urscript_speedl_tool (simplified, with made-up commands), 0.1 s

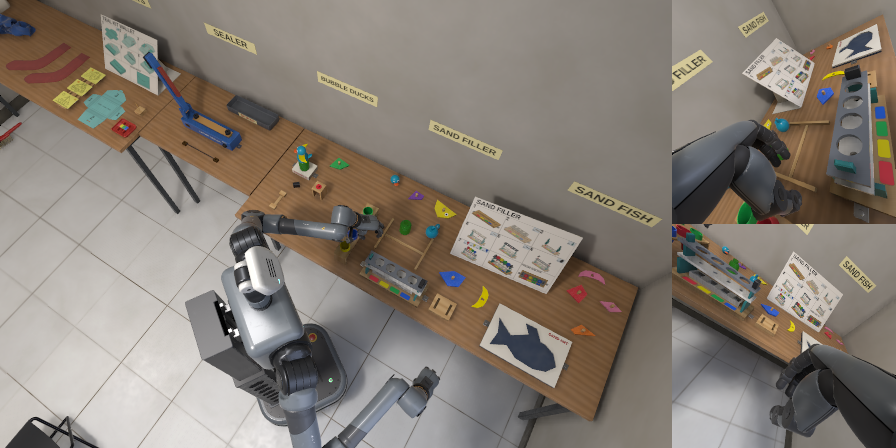R 224 1647 217, -1 100 0, 68 1 73, 22, tips 17 27 123, 25 66 125, 6 66 125, -13 40 67. L 64 1624 785, 3 100 -1, -97 3 -25, 43, tips 17 -17 123, 26 -77 125, 6 -77 125, -13 -40 66. Base. Camera 1798, -4 89 46, 100 5 0

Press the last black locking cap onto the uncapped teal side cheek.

right: speedl(in_tool([0.000, 0.000, 0.000, 0.00, 0.00, 0.00]), a=5)
right: rq_move(196)
right: set_thumb([0.000, 0.000, 0.000])
right: set_index([0.000, 0.000, 0.000])
right: set_middle([0.000, 0.000, 0.000])
right: set_ring([0.000, 0.000, 0.000])
left: speedl(in_tool([-0.212, 0.094, 0.008, 0.03, -0.05, -0.73]), a=5)
left: rq_move(140)
left: set_thumb([0.000, 0.000, 0.000])
left: set_index([0.000, 0.000, 0.000])
left: set_middle([0.000, 0.000, 0.000])
left: set_ring([0.000, 0.000, 0.000])
set_base([0.000, 0.000, 0.00])
